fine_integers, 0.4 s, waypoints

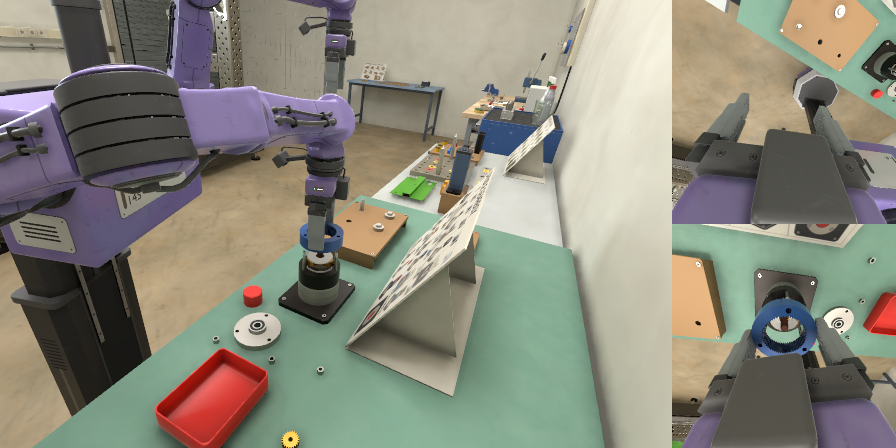R 453 28 160, 0 0 -100, 0 -100 0, 85. L 393 437 384, 0 0 -100, 0 -100 0, 94. Base. Camera 562 -557 488, -12 88 -46, 98 17 7
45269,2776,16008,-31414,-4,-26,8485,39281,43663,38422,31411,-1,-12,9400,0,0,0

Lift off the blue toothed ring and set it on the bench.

52957,-9646,14994,-31287,2345,5,7467,39217,43662,38441,31409,-3,0,9400,13,2,2
